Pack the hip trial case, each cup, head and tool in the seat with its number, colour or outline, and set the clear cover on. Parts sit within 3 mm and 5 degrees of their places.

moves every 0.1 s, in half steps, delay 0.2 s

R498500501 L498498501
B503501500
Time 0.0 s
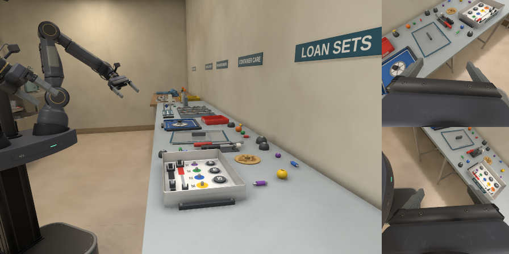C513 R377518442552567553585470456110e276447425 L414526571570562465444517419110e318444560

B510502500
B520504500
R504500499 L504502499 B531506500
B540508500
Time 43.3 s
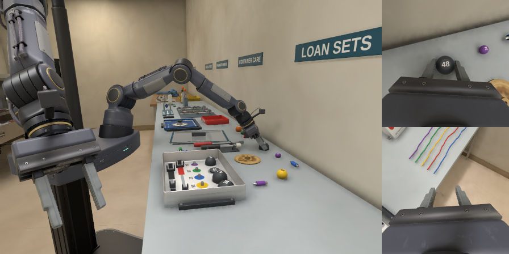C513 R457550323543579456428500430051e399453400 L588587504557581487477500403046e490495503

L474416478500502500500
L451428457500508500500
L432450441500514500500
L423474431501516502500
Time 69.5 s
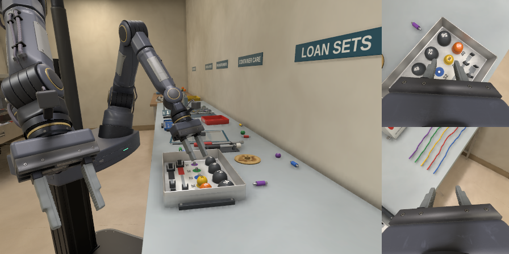C513 R457550323543579456428500430051e399453400 L505567430537581455423500436042e447458490

L475498600503512501500
L477500599503512501500
L476502602503510501500
L476502604501510502500
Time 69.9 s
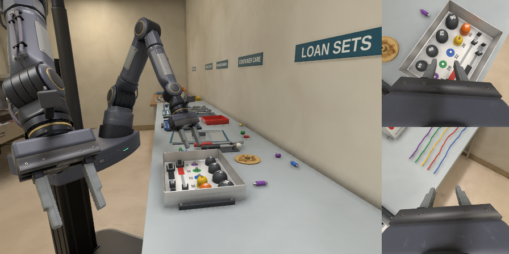C513 R457550323543579456428500430051e399453400 L500566452532582453417501444042e455453517

L476502604501512502500
L478506601503512503500
L477516599503512503500
L480528581503510501500
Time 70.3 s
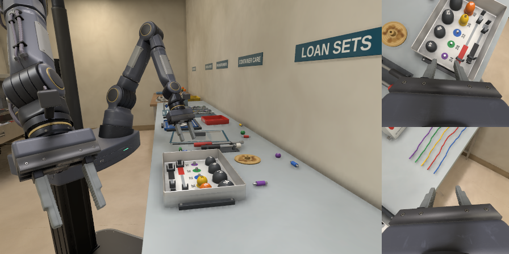C513 R457550323543579456428500430051e399453400 L495567475528583452413500451042e453453538

L487540555
L492546533
L495540519501500502500
L498530507
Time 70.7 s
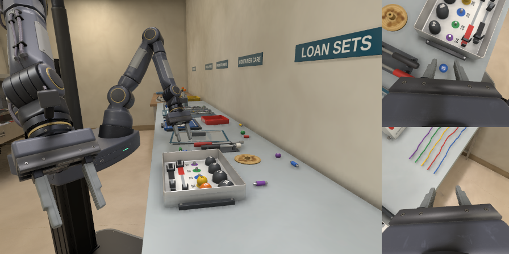C513 R457550323543579456428500430051e400453400 L492574488525584451411501455042e457459554

L500516500e524530529
Le510518520
Le501504504
Le501500497
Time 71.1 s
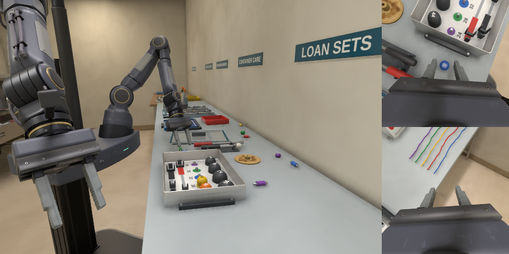C513 R457550323543579456428500430051e399453400 L492579488524584452411500455042e462466560

Le501500497
Le502500499
Le502500499
Le502500499
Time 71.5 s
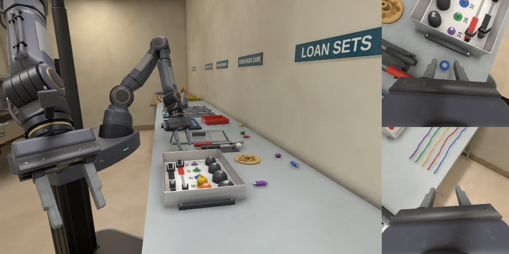C513 R457550323543579456428500430051e399453400 L492579488524584452411500455042e462466560

Le500500500
L498508501500500500509
L500520500499500498500
L500532500
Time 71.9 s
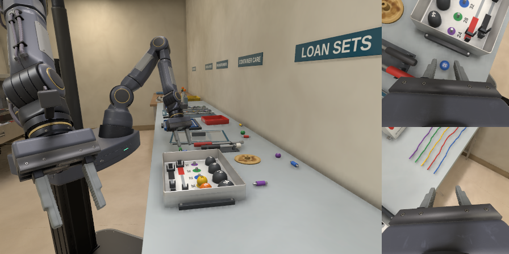C513 R457550323543579456428500430051e400453400 L492579488524584452411500455042e462467561

L500538500
L499534498
L497526499
L498516501
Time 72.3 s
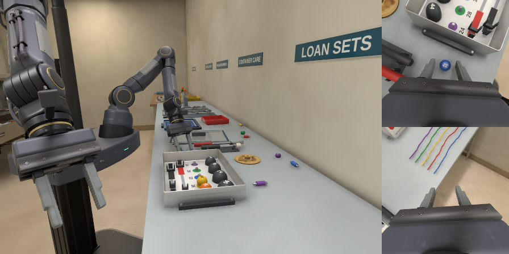C513 R457550323543579456428500430051e399453400 L492587488525584451411500455051e470480569

L498506501498500501500
L498500501
hold
hold
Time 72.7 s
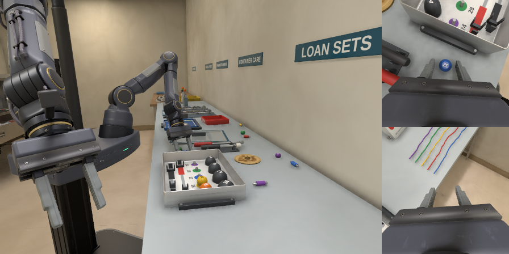C513 R457550323543579456428500430051e399453400 L492589488525583451411500455051e471484571

hold
hold
L497500499
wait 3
L498500501500500500460
L498500501500500500460
L498498501500500500460
L498498501
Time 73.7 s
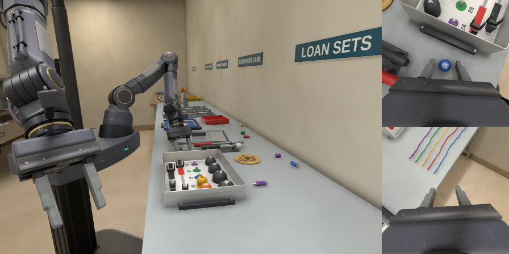C513 R457550323543579456428500430051e399453400 L492590488524584451411500455051e471484571

hold
L498500501500500500460
hold
hold
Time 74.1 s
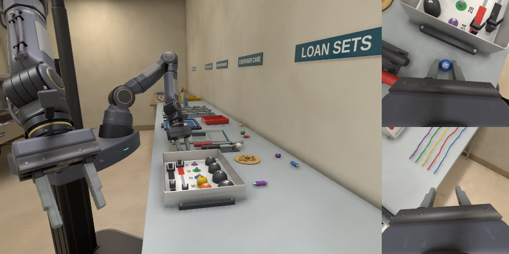C513 R457550323543579456428500430051e399453400 L492590488524584451411500455030e471484571

L498486501
L498466501
L499452496
L499450492
L499454487
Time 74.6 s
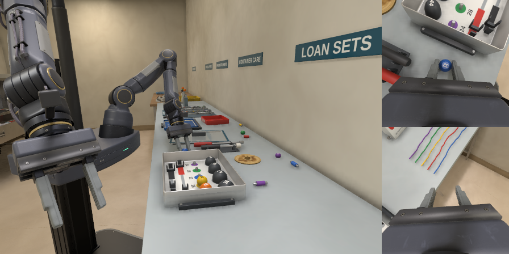C513 R457550324543579456428500430051e399453400 L492583488524584451411500455030e467475566

L501456487
L504460477
L509466462500496500500
L510472453502494499500
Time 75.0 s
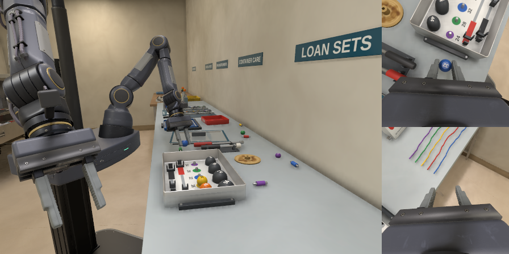C513 R457550323543579456428500430051e400453400 L492575485524584451411500455030e459460551

L511476451502494499500
L516480431499494498500
L521488412499492498500
L522494403500490500500e505498393
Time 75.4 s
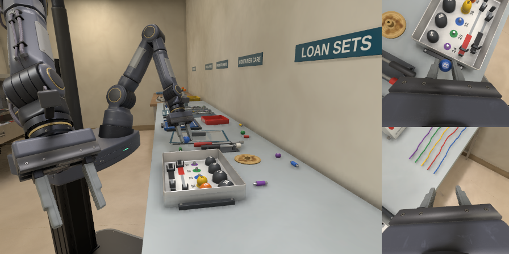C513 R457550323543579456428500430051e400453400 L495569474527584452413500451030e456454535

L521496401500490500500e485496368
L521498399500492500500e472502363
L522502403499492498500e465514368
L522514408499490498500e475528381
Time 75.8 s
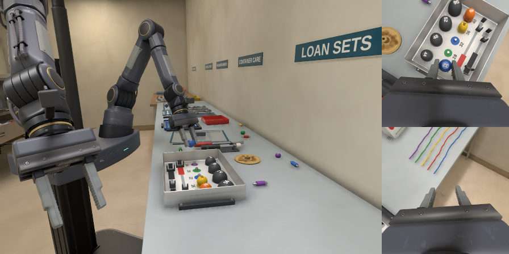C513 R457550323543579456428500430051e399453400 L500569453530584454417500445030e454454508

L518528415499490498500e493540400
L511546442e538544455
L507556469500498500500e589548519
L503546492e596544548
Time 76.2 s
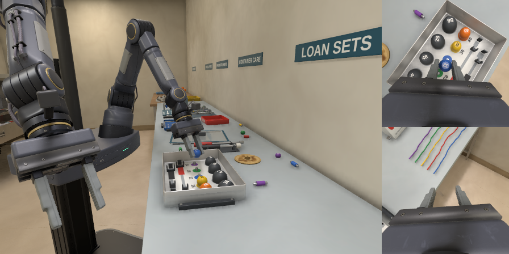C513 R457550323543579456428500430051e399453400 L505576432534584457420501440030e453461488

L503526501e568532542
L498512501e535518523
Le516510509
L496502501e505504502
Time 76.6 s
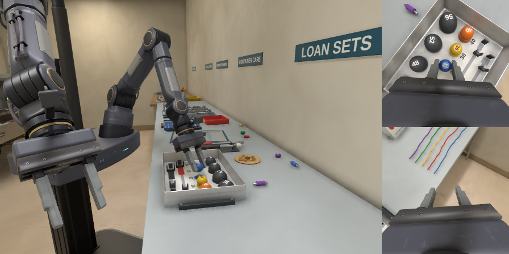C513 R457550323543579456428500430051e399453400 L506583431533584457420501439030e468468496

Le502502499
hold
L499498503
L499500503
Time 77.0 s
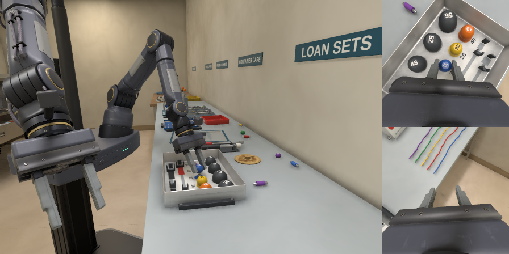C513 R457550323543579456428500430051e399453400 L506583431533584457420500439030e469469496

L499504503
L499510503
L501514502
L501516502
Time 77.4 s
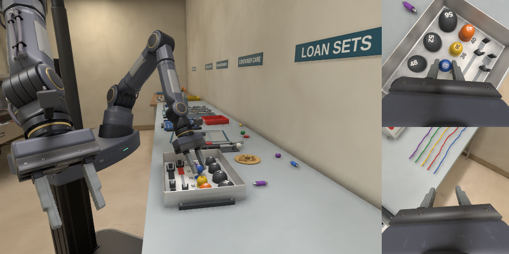C513 R457550323543579456428500430051e399453400 L506585431533584457420501440030e471470497

L499514503
L498514501498500501500
hold
hold
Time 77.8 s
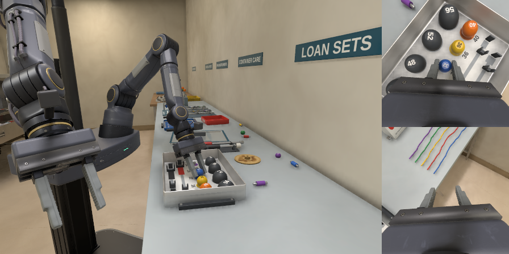C513 R457550323543579456428500430051e399453400 L506588431533584457420500439030e475474499

hold
L498500501500500500510
L498500501500500500509
hold
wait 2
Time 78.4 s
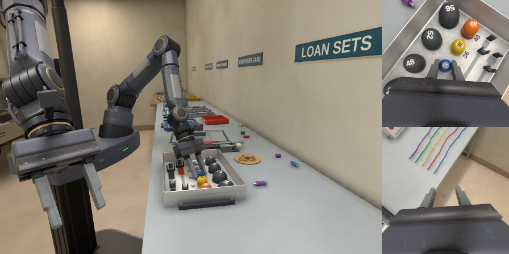C513 R457550323543579456428500430051e399453400 L506589431533584457420500439040e475474499

L499498503
L500484504
L500462504
L498448507
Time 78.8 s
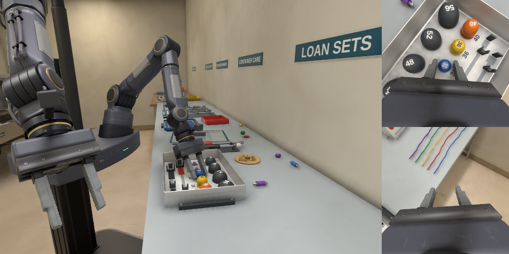C513 R457550323543579456428500430051e399453400 L506588431533584457420500439039e474473499

L503444512e397444440
L508444516e390454434
L511442522e413466459
L525450553502488499500e442474490
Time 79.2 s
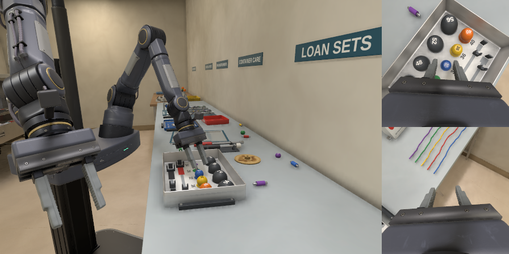C513 R457550323543579456428500430051e399453400 L507576433533584456420500440039e455462489

L540456581500476500500e466476511
L548474595500472500500
L552490600500474500500
L554500604500474500500
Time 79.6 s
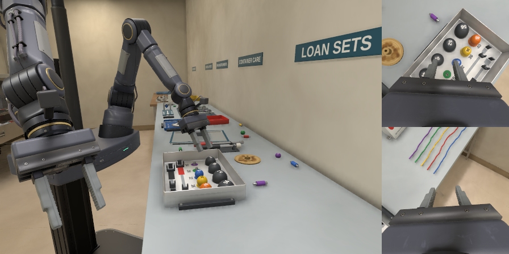C513 R457550323543579456428500430051e399453400 L515566448539584461430500429039e447456491

L553500606500474500500
L551498602502476499500
L550498601502476499500
L551500602499474498500
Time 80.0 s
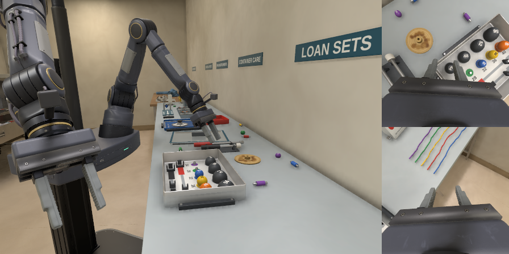C513 R457550323543579456428500430051e399453400 L527567470545584470445500417039e453456500

L552500604499474498500
L552498604500474500500
L549498603500474500500
L548500601500476500500
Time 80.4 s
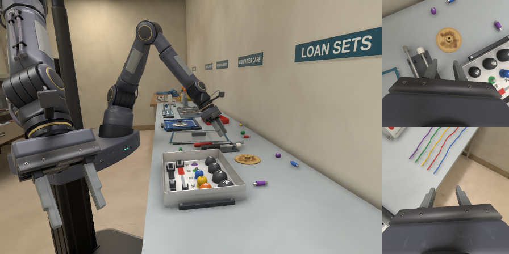C513 R457550323543579456428500430051e399453400 L539567495551584480464500407039e458457505

L552500604500476500500
L551498602500474500500
L548498599500474500500
L548498601502474499500
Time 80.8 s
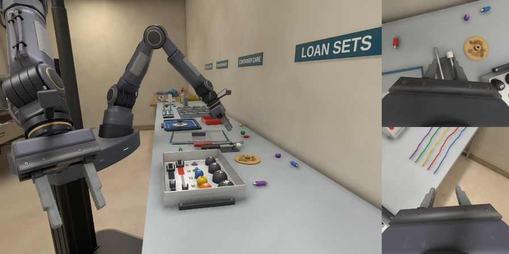C513 R457550323543579456428500430051e399453400 L550567515553584489480499402039e465461507

L548500601502476499500e541540501
L549500603499476498500e545544504
L549498603499474498500e547546510
L549498603500474500500e549550515
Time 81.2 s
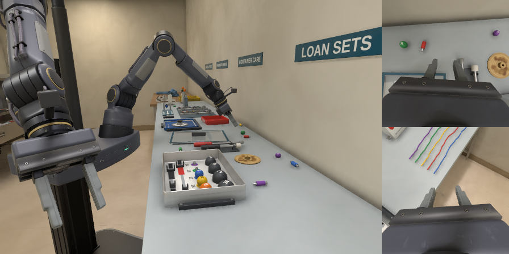C513 R457550323543579456428500430051e399453400 L561567537554584499499500400039e474469508

L549500603500474500500e549556520
L548506599500472500500e549564520
L544514596501470497500e549572521
L534532577501480497500
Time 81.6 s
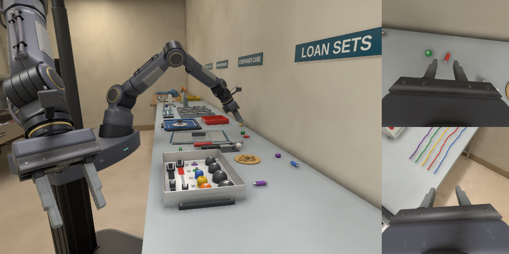C513 R457550323543579456428500430051e399453400 L572567560553584510520500402039e485482513

L522546550
L512544525
L503534507
L497518499
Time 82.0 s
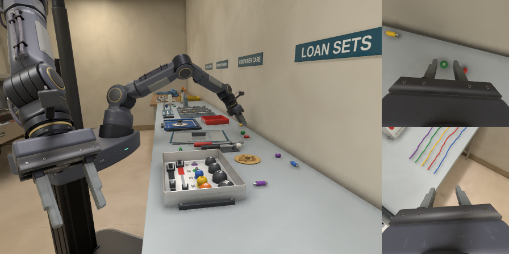C513 R457550324543579456428500430051e399453400 L578577572552584515528500404039e492493519

L497506499500498500500
hold
hold
hold
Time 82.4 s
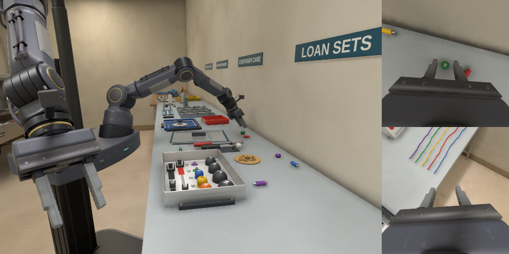C513 R457550323543579456428500430051e399453400 L578579572552584516529500404039e492495519

hold
hold
L498496501
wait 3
L498512501500502500508
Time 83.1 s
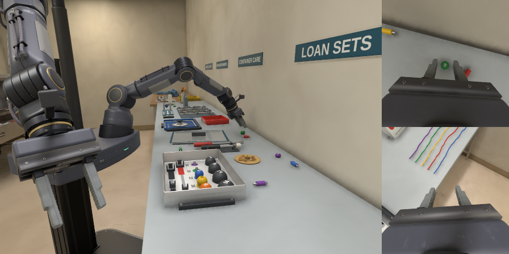C513 R457550323543579456428500430051e399453400 L578579572552584516529500404039e492495519

L500528500
L500536500
L499538498
L498532501
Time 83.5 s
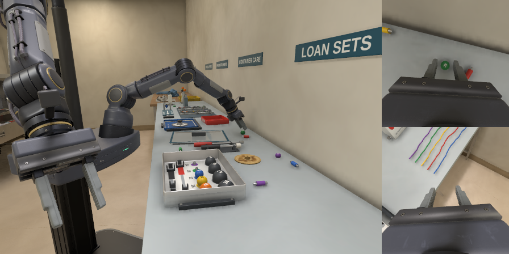C513 R457550324543579456428500430051e399453400 L578584572552584515528500404040e494498520

L498522501
L498510501
hold
hold
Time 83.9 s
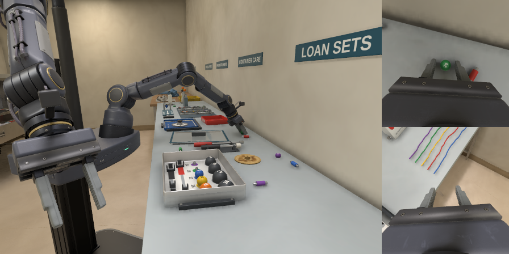C513 R457550324543579456428500430051e399453400 L578590572552584515528500404047e495501521

L497498499500500500460
L497498499500500500460
L498498501500500500460
hold
L498498501502500499460
L497498499499500498471
L497494499
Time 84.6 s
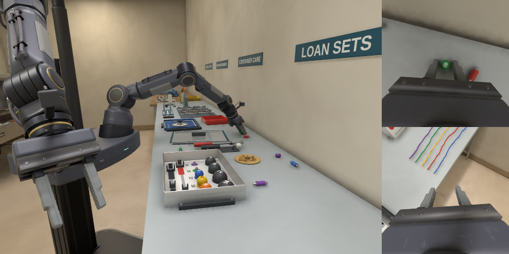C513 R457550324543579456428500430051e399453400 L578590572552584516528500404027e495501521

L498472501500500500500
L497446497
L489422483
L477414468500502500500e471442460
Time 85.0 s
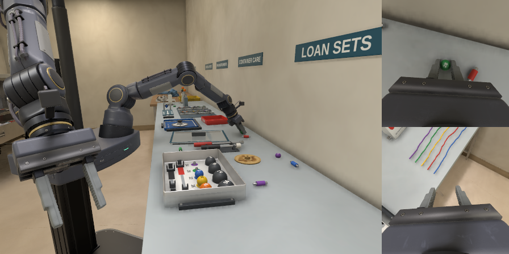C513 R457550324543579456428500430051e399453400 L578586572552584515528500404026e493497520

L462430442500510500500
L453456418500520500500
L446476405500524500500
L441492401501524502500
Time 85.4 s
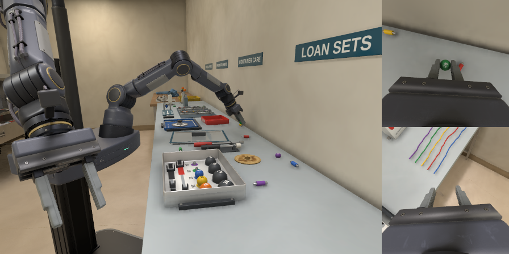C513 R457550323543579456428500430051e399453400 L572570562554584512523500403026e485481512

L442500402501522502500
L442500402500522500500
L440498403498522501500e453456489
L440498403498522501500e456464487
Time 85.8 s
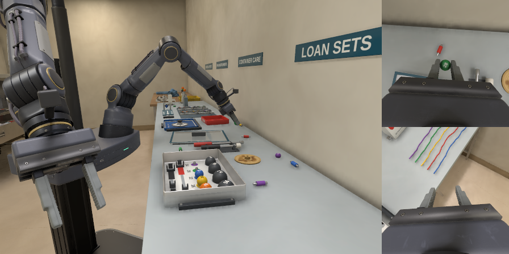C513 R457550323543579456428500430051e399453400 L560569540555584503505501400026e473468509

L441500401500522500500e458466493
L440500401500522500500
L441500405500520500500
L440498403500522500500
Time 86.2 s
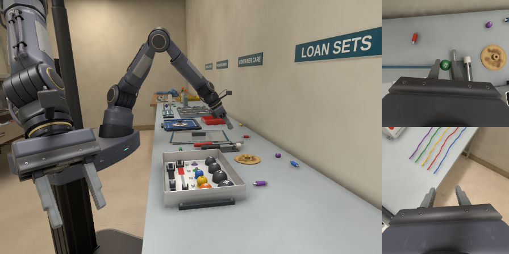C513 R457550323543579456428500430051e399453400 L547568519555583494489500401026e464460508

L441498405498522501500
L440500401498522501500
L440500401500520500500
L440500403501520502500
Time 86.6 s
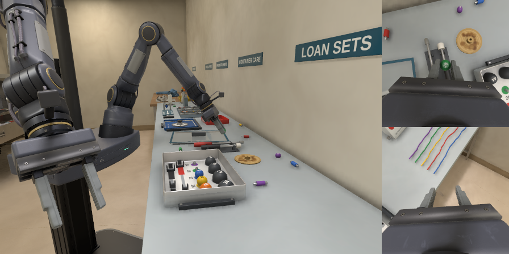C513 R457550323543579456428500430051e399453400 L534568497553583485473500404026e457455510

L440500401498522501500
L440500403500522500500e487498488
L442500407500522500500e478500466
L440502401500522500500
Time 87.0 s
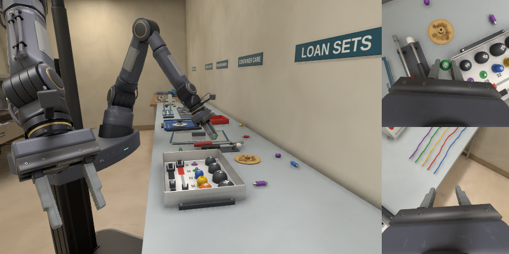C513 R457550323543579456428500430051e399453400 L522568475550584477458500409026e453454506

L439512404498524501500e510510483
L444526412498524501500e539520500
L462544437498516501500e566538504
L476558462e574548501
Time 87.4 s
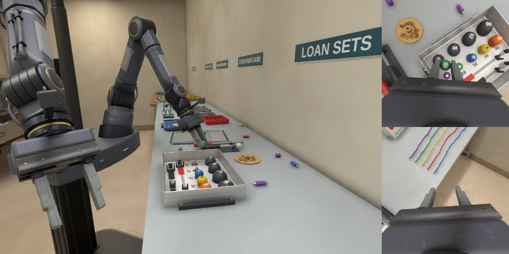C513 R457550323543579456428500430051e399453400 L508571453545584469442501418026e454456501

L489548483e561544502
L496534495
L499516503
L499508503
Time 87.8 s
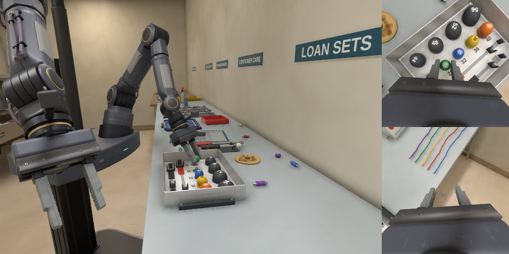C513 R457550323543579456428500430051e399453400 L504582446543584466438500421026e467465502

hold
hold
hold
hold
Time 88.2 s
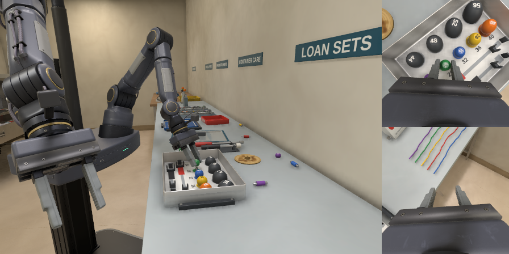C513 R457550323543579456428500430051e399453400 L504583446543584466438500421026e468466502

hold
L500500504
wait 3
L499504503
L501510502
L501514502
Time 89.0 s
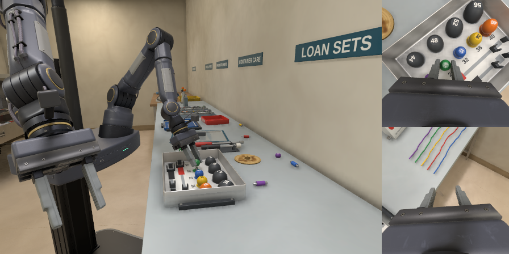C513 R457550323543579456428500430051e399453400 L504584446543584466438500421026e469466502

L499516503
L499516503
L499514503
L499508503
